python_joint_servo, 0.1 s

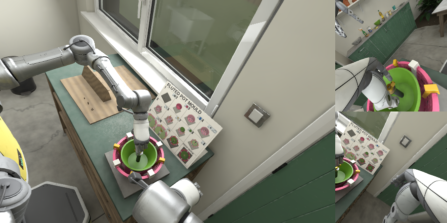R joints 60 125 -51 113 -69 56 -167, 449 -463 333, 0 0 -100, 100 0 0, 104, tips 9 -10 133, 25 112 135, 6 113 135, -11 113 131. L joints 97 28 -81 97 118 -49 -31, 524 -164 155, -1 0 -100, 36 93 0, 29, tips 13 -19 134, 16 -82 136, 7 -47 80, -11 -43 71. Torso joints 652. Base. Camera 237 -513 867, 55 46 -70, 77 -60 22
right.servo_j([1.039, 2.175, -0.892, 1.979, -1.204, 0.975, -2.917])
right.gripper.move(0.104)
right.move_thumb(0.009, -0.010, 0.133)
right.move_index(0.025, 0.112, 0.135)
right.move_middle(0.006, 0.113, 0.135)
right.move_ring(-0.011, 0.113, 0.131)
left.servo_j([1.692, 0.483, -1.417, 1.694, 2.051, -0.848, -0.549])
left.gripper.move(0.029)
left.move_thumb(0.013, -0.019, 0.134)
left.move_index(0.016, -0.082, 0.136)
left.move_middle(0.007, -0.047, 0.080)
left.move_ring(-0.011, -0.043, 0.071)
torso.move(0.652)
base.move(0.000, 0.000, 0.000)

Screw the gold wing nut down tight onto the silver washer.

right.servo_j([1.039, 2.176, -0.889, 1.982, -1.206, 0.976, -2.913])
right.move_middle(0.007, 0.113, 0.135)
left.servo_j([1.706, 0.528, -1.450, 1.761, 2.013, -0.793, -0.471])
left.gripper.move(0.030)
left.move_thumb(0.014, -0.019, 0.134)
left.move_index(0.017, -0.083, 0.136)
